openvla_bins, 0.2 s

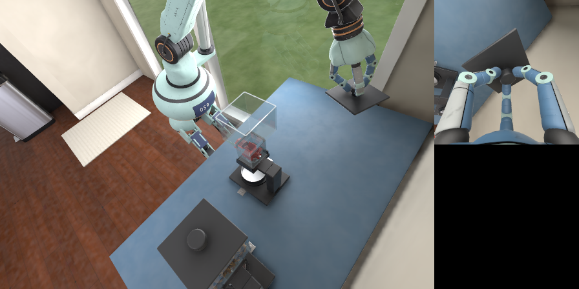R 371 -153 570, 49 66 56, 64 16 -75, 24, tips 0 -20 146, 18 10 146, -17 10 145. Base. Camera 686, -22 -59 -78

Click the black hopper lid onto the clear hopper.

92 121 102 137 150 165 16 128 128 128 128 128 128 128 128 128 128 128 128
